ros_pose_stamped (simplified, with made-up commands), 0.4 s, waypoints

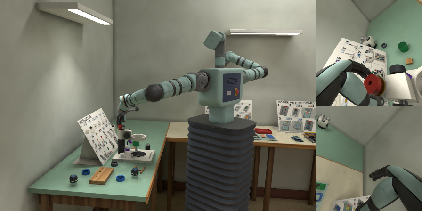R 303 -476 482, 1 0 -100, 100 7 1, 81, tips 13 -10 103, 18 89 104, 3 90 105. L 424 452 200, -2 1 -100, -96 28 2, 47, tips 13 -9 104, 20 -69 105, 5 -69 106. Base. Camera -843 1513 631, 66 -73 -17, -74 -67 2
right_pose: {position: {x: 0.3027, y: -0.4763, z: 0.4818}, orientation: {x: 0.684, y: 0.730, z: 0.001, w: 0.003}}
right_gripper: {position: 0.0806}
right_thumb: {thumb_x: 0.0127, thumb_y: -0.0105, thumb_z: 0.1033}
right_index: {index_x: 0.0178, index_y: 0.0891, index_z: 0.1042}
right_middle: {middle_x: 0.0034, middle_y: 0.0897, middle_z: 0.1052}
left_pose: {position: {x: 0.4237, y: 0.4519, z: 0.1997}, orientation: {x: 0.600, y: -0.800, z: -0.010, w: 0.004}}
left_gripper: {position: 0.0471}
left_thumb: {thumb_x: 0.0126, thumb_y: -0.0094, thumb_z: 0.1043}
left_index: {index_x: 0.0199, index_y: -0.0691, index_z: 0.1055}
left_middle: {middle_x: 0.0053, middle_y: -0.0691, middle_z: 0.1055}
base: {forward: 0.0000, left: 0.0000, turn_left: 0.000}

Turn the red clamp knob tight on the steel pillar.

right_pose: {position: {x: 0.3038, y: -0.4770, z: 0.4812}, orientation: {x: 0.684, y: 0.730, z: -0.001, w: 0.001}}
right_thumb: {thumb_x: 0.0126, thumb_y: -0.0103, thumb_z: 0.1033}
right_index: {index_x: 0.0178, index_y: 0.0890, index_z: 0.1043}
right_middle: {middle_x: 0.0034, middle_y: 0.0896, middle_z: 0.1053}
left_pose: {position: {x: 0.4244, y: 0.4508, z: 0.2005}, orientation: {x: 0.849, y: -0.528, z: -0.001, w: 0.001}}
left_gripper: {position: 0.0371}
left_thumb: {thumb_x: 0.0126, thumb_y: -0.0139, thumb_z: 0.1043}
left_index: {index_x: 0.0199, index_y: -0.0646, index_z: 0.1055}
left_middle: {middle_x: 0.0053, middle_y: -0.0646, middle_z: 0.1055}
base: {forward: 0.0001, left: 0.0004, turn_left: 0.000}
